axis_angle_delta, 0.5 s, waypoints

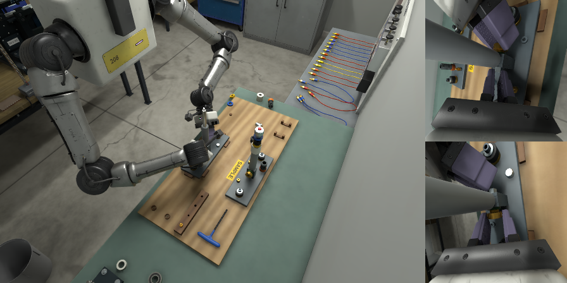R 395 -40 64, -29 55 -79, 94 0 -35, 25. L 389 36 69, 53 -55 -64, -76 1 -64, 10. Base. Camera 754 -534 865, -33 54 -77, 86 51 -1

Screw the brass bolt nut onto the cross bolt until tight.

right position: -0.2 0.0 -0.2; rotation: 0.00 1.00 0.01 24.1; gripper: 1.5
left position: 0.6 -0.4 -0.4; rotation: 0.45 0.12 0.88 1.1; gripper: 0.8
base: 0.0 0.0 0.0
